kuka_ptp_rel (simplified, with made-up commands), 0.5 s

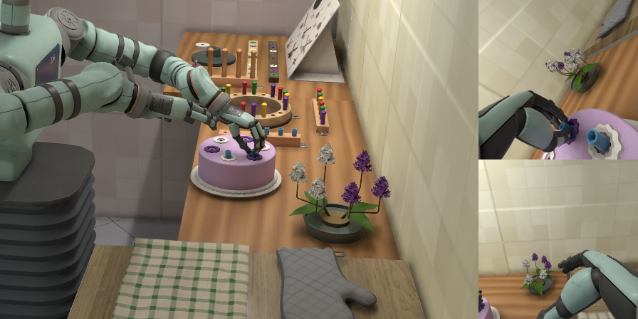R joints 32 101 -13 140 -136 47 -77, 441 -212 284, 34 69 -64, 93 -34 12, 81, tips 13 -10 103, 18 89 104, 3 90 105. L joints 59 43 -53 111 46 -84 78, 557 77 104, 33 0 -94, -89 34 -31, 9, tips 12 -31 103, 21 -52 106, 6 -52 105. Torso joints 262. Base. Camera 596 -1657 857, -4 91 -41, 100 6 4

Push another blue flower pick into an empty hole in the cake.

R: PTP_REL {A1 0.46, A2 -0.34, A3 -0.29, A4 0.05, A5 -0.15, A6 0.49, A7 -0.24}
L: PTP_REL {A1 0.26, A2 6.65, A3 3.67, A4 2.88, A5 6.81, A6 2.60, A7 -4.55}
L: GRIP(23.4)
L: SET_thumb({thumb_x -0.1, thumb_y 7.3, thumb_z 1.1})
L: SET_index({index_x -0.3, index_y -5.6, index_z 0.2})
L: SET_middle({middle_x 0.0, middle_y -6.2, middle_z 0.3})
